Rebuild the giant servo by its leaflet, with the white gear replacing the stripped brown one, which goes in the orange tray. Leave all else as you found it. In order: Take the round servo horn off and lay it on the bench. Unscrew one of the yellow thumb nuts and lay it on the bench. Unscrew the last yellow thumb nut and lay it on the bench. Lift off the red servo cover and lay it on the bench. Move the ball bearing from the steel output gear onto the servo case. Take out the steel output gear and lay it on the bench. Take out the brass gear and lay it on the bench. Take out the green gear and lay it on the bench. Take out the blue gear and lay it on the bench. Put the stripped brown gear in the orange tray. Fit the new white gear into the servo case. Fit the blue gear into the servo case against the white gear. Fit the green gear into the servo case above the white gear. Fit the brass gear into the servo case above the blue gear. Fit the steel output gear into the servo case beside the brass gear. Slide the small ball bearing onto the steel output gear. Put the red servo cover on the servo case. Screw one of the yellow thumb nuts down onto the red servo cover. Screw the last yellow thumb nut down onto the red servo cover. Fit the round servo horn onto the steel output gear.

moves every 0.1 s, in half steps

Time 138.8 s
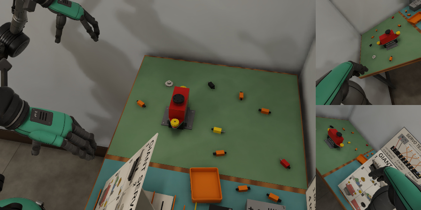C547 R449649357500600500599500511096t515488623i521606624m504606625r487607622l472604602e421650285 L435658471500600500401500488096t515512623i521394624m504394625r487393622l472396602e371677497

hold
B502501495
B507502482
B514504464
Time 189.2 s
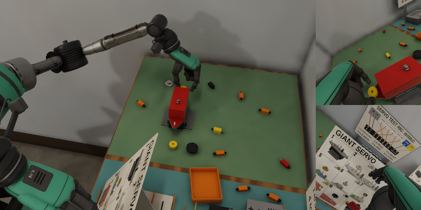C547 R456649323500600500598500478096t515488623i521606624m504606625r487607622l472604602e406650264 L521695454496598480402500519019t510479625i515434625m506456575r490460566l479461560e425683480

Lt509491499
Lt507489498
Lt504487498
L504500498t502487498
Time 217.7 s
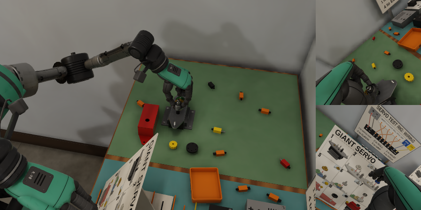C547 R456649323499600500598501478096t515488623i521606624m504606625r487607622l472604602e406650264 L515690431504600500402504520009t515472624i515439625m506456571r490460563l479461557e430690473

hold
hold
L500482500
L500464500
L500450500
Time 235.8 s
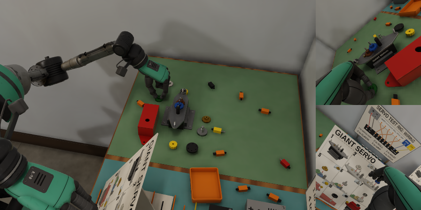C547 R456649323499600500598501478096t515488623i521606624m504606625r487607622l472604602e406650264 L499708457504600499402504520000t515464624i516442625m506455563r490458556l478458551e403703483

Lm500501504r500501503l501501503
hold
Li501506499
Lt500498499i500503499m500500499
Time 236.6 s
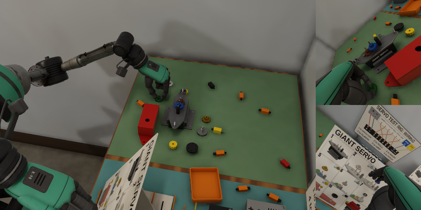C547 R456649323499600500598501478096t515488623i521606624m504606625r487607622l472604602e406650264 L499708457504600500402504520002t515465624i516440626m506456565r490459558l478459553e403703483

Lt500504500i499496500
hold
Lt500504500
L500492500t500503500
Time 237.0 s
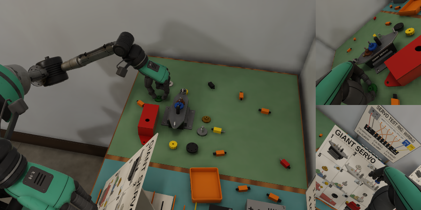C547 R456649323499600500598500478096t515488623i521606624m504606625r487607622l472604602e406650264 L499708457504600500402504520007t515468624i515436626m506456565r490459558l478459553e403703483

L500482500
L503464495m500500502r500500502l500500501
L510446487t500500501i500501500l500500502
L521434473498500499500m500500502
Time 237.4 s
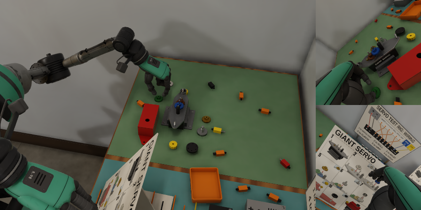C547 R456649323499600500598500478096t515488623i521606624m504606625r487607622l472604602e406650264 L500702456504600500402504520009t515470624i515436626m506456567r490459560l478459554e407699484

L532430459t500499500m500500502r500500502l501502503
L541434445m500500502l501502503
L547442440m500500502r500500502l501501503
L548462438m500500502r500500502
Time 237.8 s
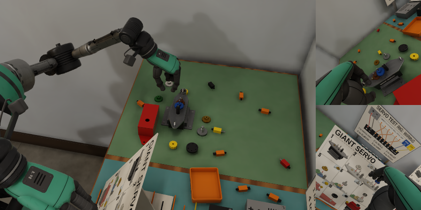C547 R456649323500600500598500478096t515488623i521606624m504606625r487607622l472604602e406650264 L507690448504600499402504519007t515469624i515437626m507456569r490459562l479461557e419688482

L545484438m500500502r500500502l500500502
L533512454m500500502r500500502
L520532472501500498500m500500502r500500502
L509540489m500500502
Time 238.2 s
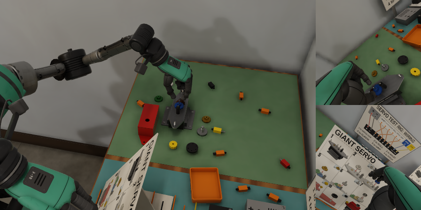C547 R456649322499600500598501478096t515488623i521606624m504606625r487607622l472604602e406650264 L515689438504600499402504519007t515469624i515437626m507456571r490459564l479461559e428689476

L503534495m500500502r500501501
L500520500m500500502r500501501
L500508500
hold
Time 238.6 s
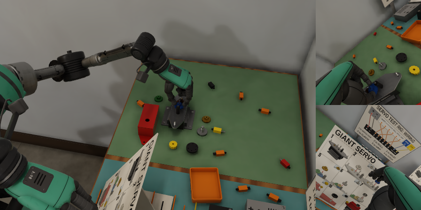C547 R456649323499600500598501478096t515488623i521606624m504606625r487607622l472604602e406650264 L516695437504600499402504519007t515469624i515437626m507456574r490460566l479461559e426691476

L498500499t500499500i500503500
Lt500496500i500506500
Li501507500
Lt500495500i501507500
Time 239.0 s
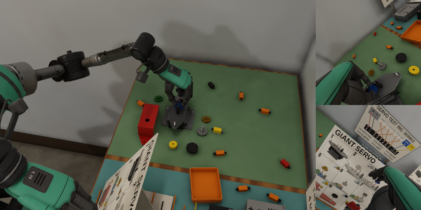C547 R456649323499600500598500478096t515488623i521606624m504606625r487607622l472604602e406650264 L515695436504600499402504519002t515466624i516442626m507456574r490460566l479461559e426691476

Lt500496500i500504499
Lt501497499i501506498
Lt501493497i502510496m500500498r500500497l500499498
Lt501492497i502511496m500500497l501500497
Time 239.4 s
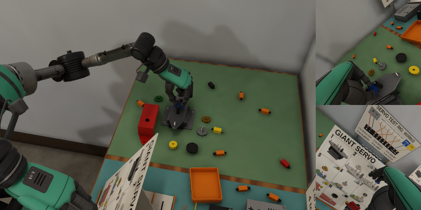C547 R456649323499600500598501478096t515488623i521606624m504606625r487607622l472604602e406650264 L515695437504600499402504519001t515466624i516442626m507456573r490460565l479461559e426691476

Lm500500497r500500497l501499497
Lt501493498m500500497r500500497l501499497
Lt500495499i501508498m500500497r500500497
Lt500496499i501507498m500500497r500500497l500500498
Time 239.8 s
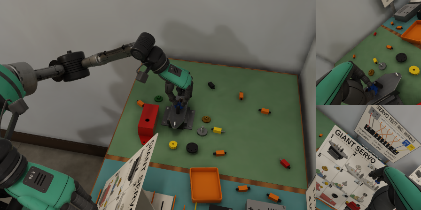C547 R456649323499600500598501478096t515488623i521606624m504606625r487607622l472604602e406650264 L516695437504600499402504519001t515466624i516443626m507456569r490460561l479460555e426691476

Li501508498m500500497r500499498l500500499
hold
L499494502t501494498
L499486502i502509497l500499500
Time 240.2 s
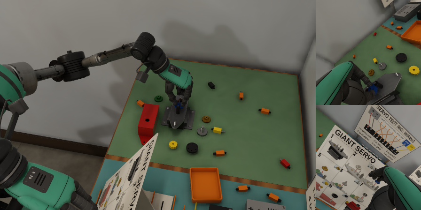C547 R456649323499600500598501478096t515488623i521606624m504606625r487607622l472604602e406650264 L516694437504600499402504519001t515466624i516443627m507456566r490459559l479460554e426691476

L500474500m500500499r499499499l500499499
L498466499
L498458499r500499499
L500454500
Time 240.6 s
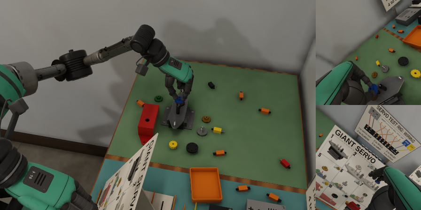C547 R456649323499600500598501478096t515488623i521606624m504606625r487607622l472604602e406650264 L516687437504600499402504519001t515466624i517443626m507456566r490458558l478459553e429689475

L510464506
L528482512
L550514522
L570544531t501492498i501509497m500499499
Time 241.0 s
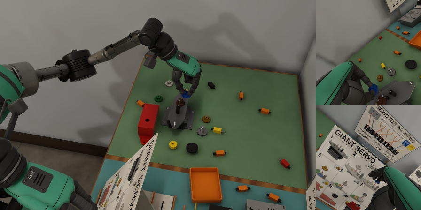C547 R456649323500600500598500478096t515488623i521606624m504606625r487607622l472604602e406650264 L521685439504600499402504519002t515466624i517443626m507456566r490458558l478459553e433687472

L577570536i501510497r500500499l500500499
L575580535t501491497i501510496m500499498
L559580527r500499498
L541570518l500499499
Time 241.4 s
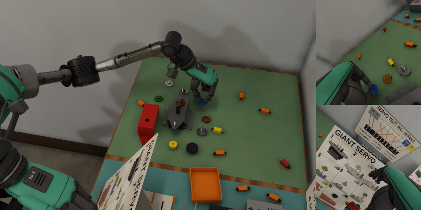C547 R456649323499600500598500478096t515488623i521606624m504606625r487607622l472604602e406650264 L537702446503600499402503520003t514467624i516444626m507455564r490457557l478459552e437689466

L521554511t501491498
L507536504
L501518503i501509497m500500499
Lt501494498i501506498m500501500
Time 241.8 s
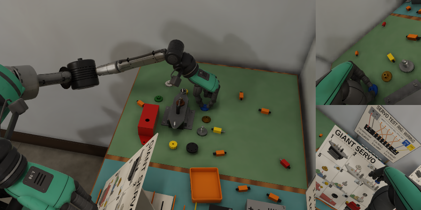C547 R456649323500600500598500478096t515488623i521606624m504606625r487607622l472604602e406650264 L538709447504600499402504519002t514467624i516444626m507455563r490457556l478458551e436691466

Lt501495499i501505499m500501502r500501502l501501502
Lm500501503r500501503
Lr500501502l501501502
Lt500498499i500502499m499500500r500500499l500500499
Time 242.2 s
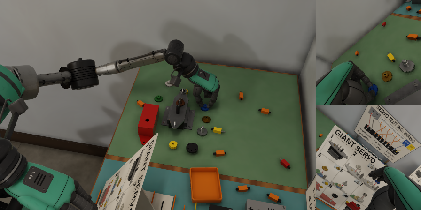C547 R456649323499600500598500478096t515488623i521606624m504606625r487607622l472604602e406650264 L538709447504600499402504519002t515467624i516444626m507456566r490458559l479459553e436691466

Lt500501500i500499500m500500498
hold
Lt500502500i500498500r500499499l500499499
Lt500503500i499497500
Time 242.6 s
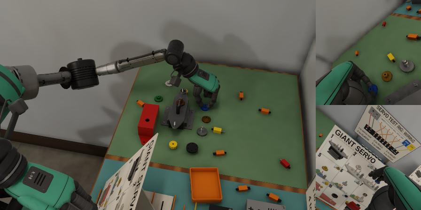C547 R456649323499600500598501478096t515488623i521606624m504606625r487607622l472604602e406650264 L538709447504600499402504519004t514468624i516442626m507456564r490457557l478458551e436691466

Lt500504500i499496500
Lt500504500
Lt500504500
hold
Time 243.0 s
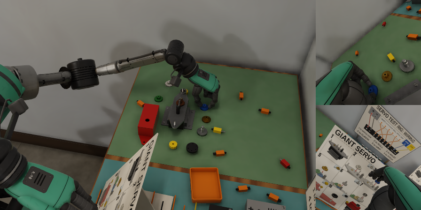C547 R456649323499600500598501478096t515488623i521606624m504606625r487607622l472604602e406650264 L538709447504600499402504519010t514472624i515439626m507456564r490457557l478458551e436691466

hold
L498492499
L498482499
L492464498t500498500i500498499m500500502r500501502l500501501
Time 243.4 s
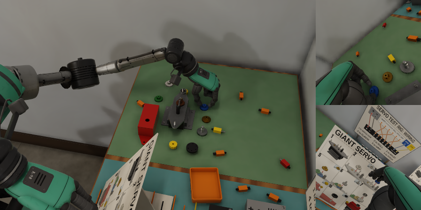C547 R456649323499600500598501478096t515488623i521606624m504606625r487607622l472604602e406650264 L538706447504600499402504519011t514473624i515439626m507456564r490457557l478458551e436691466

L483446497t501497500r499500503l501503503
L466434493t501496500m499501507r500502505l500501503
L451428488m499500505r500501504l501501505
L438432486m500500503r500500503
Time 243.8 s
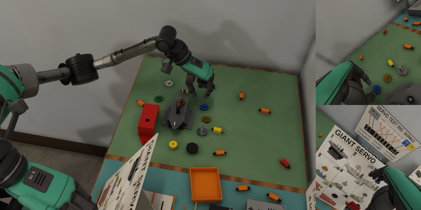C547 R456649323499600500598501478096t515488623i521606624m504606625r487607622l472604602e406650264 L531693445505600499402505519008t515469624i515437625m506457570r490459562l479460556e435688468

L431442483m500500502r500500502l501501504
L434468485m500500502r500500502l500500502
L445496487m500500502r500500502l500500502
L461524490m500500502r500500502
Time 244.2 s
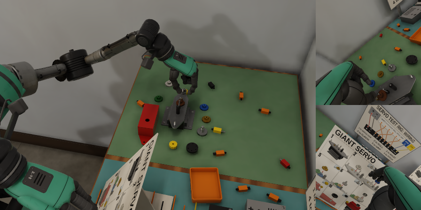C547 R456649323499600500598501478096t515488623i521606624m504606625r487607622l472604602e406650264 L518688442505600500402505519007t515469624i515437625m506457572r490459565l479461559e430688474

L477542495m500500502r500501501
L489546498r500501501e475510518
L497538501
L500524500
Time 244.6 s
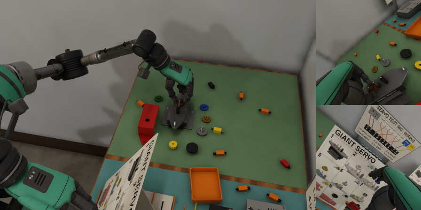C547 R456649323499600500598501478096t515488623i521606624m504606625r487607622l472604602e406650264 L516696441504600500402504519007t515469624i515437625m506457574r490460566l479461560e425691478

hold
hold
hold
Lt500496500i500504500
hold
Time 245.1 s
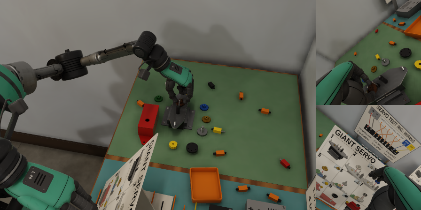C547 R456649323499600500598500478096t515488623i521606624m504606625r487607622l472604602e406650264 L516697441504600499402504519005t515468624i515438625m506457574r490460566l479461560e424691478

Lt500496500i500504500
Lt500496500i501504500
Lt500496500i501504500
Lt500499500i500501500
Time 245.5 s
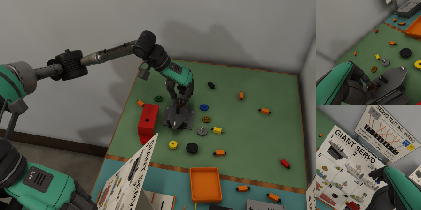C547 R456649323499600500598500478096t515488623i521606624m504606625r487607622l472604602e406650264 L516697441504600499402504519001t515465625i516441626m506457574r490460566l479461560e424691478

Lt500495498i500505498m500500499r500500499l500500499
Lt501493497i501507497m500500497r500500497l500500497
Lt501496498i501504498
Lt500497499i500502499m500500497r500500497l501500497
Lm500500497r500500497
Lr500499498l500499498
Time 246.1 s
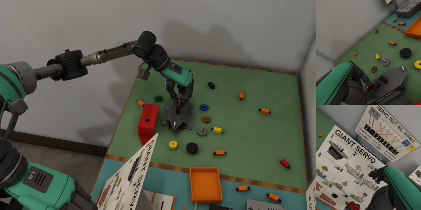C547 R456649323499600500598501478096t515488623i521606624m504606625r487607622l472604602e406650264 L516697441504600499402504519001t515465624i516442625m507456569r490459561l479460555e424691478

hold
L499494502
L499488502
L500476500
L500466500
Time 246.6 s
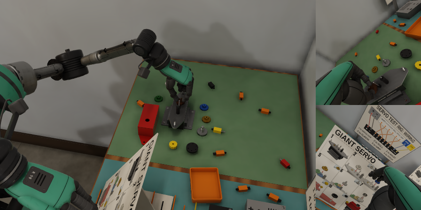C547 R456649323499600500598501478096t515488623i521606624m504606625r487607622l472604602e406650264 L516695442504600499402504519001t515465624i516442625m507456569r490459561l479460555e425690477

L500458500
L500454500
L514460490
L532472475
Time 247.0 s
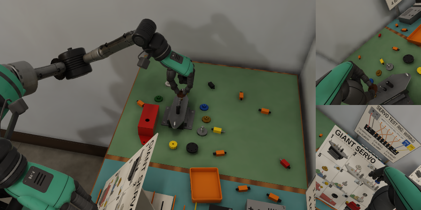C547 R456649323500600500598500478096t515488623i521606624m504606625r487607622l472604602e406650264 L517686441504600499402504519001t515465624i516442625m507457569r490459561l479460555e429687475

L553484453
L568494436
L568504420t501496499i500503499
L563510410t501495499i500504499m500500499r499500499
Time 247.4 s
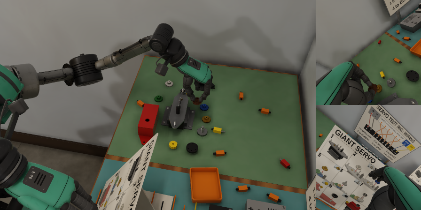C547 R456649323499600500598500478096t515488623i521606624m504606625r487607622l472604602e406650264 L530685429503600499402503519001t515465624i516442625m507457569r490459561l479460555e441685462

L551514402t501494499i501505499m500499498l500500499
L540518398t501493498i501506498m500500497r500499498
L525522395i501507498m500500497r500499498l500499498
L514524393m500500497r500499498
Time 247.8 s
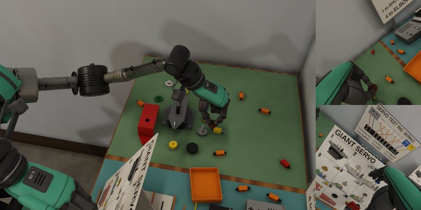C547 R456649323499600500598500478096t515488623i521606624m504606625r487607622l472604602e406650264 L539689409503600499402503519000t515464624i516442625m507456566r490458559l478459553e449684447

L500526394m500499498r500499498l500499498
L488528394t500496499i500503499
L474530397t500497499m500500501r500500501l501501501
L467532405m500501503r500501502l501501502
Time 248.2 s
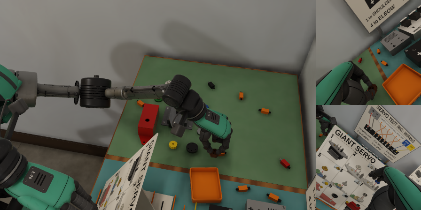C547 R456649323499600500598500478096t515488623i521606624m504606625r487607622l472604602e406650264 L538694390504600499402504519001t515464624i516442625m507455564r490457557l478458552e451686436

L466534425r500501502l501501502e498520477
L473532448m500500502r500501502
L482520472
L492508490500502500500
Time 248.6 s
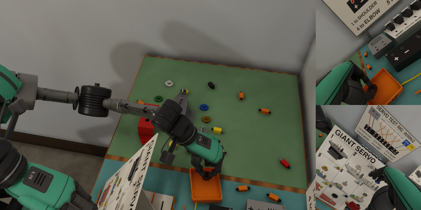C547 R456649323499600500598501478096t515488623i521606624m504606625r487607622l472604602e406650264 L531701375504600499402504519001t515464624i516442625m507456567r490459560l479460554e450690433

L498500499
hold
hold
L500502500
L500506500
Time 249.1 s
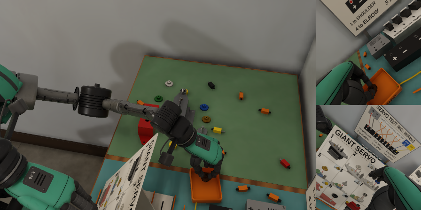C547 R456649323499600500598501478096t515488623i521606624m504606625r487607622l472604602e406650264 L531701375504600499402504520001t515464624i516442625m507456567r490459560l479460554e450690433

L499512502
L499512502
L499512502
L500510500
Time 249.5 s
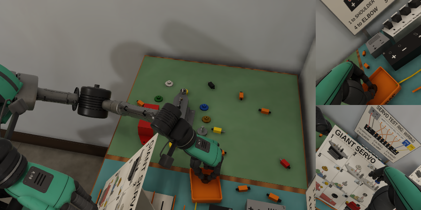C547 R456649323499600500598501478096t515488623i521606624m504606625r487607622l472604602e406650264 L531704375504600499402504520001t515464624i516442625m507456567r490459560l479460554e449692433

L500512500
L500512500
L498512499
L498510499
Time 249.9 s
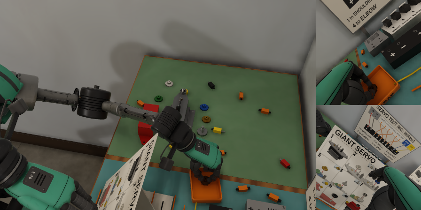C547 R456649323499600500598501478096t515488623i521606624m504606625r487607622l472604602e406650264 L531706375504600499402504520001t515464624i516442625m507456567r490459560l479460554e449693434

L500510500
L500512500
L499512502
L497512501
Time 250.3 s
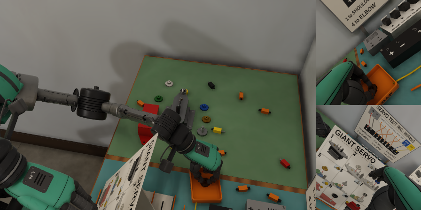C547 R456649323500600500598500478096t515488623i521606624m504606625r487607622l472604602e406650264 L531708375505600499402505520001t515465624i516442625m507456567r490459560l479460554e448694434

L500498500t501495499l500500501
hold
hold
hold
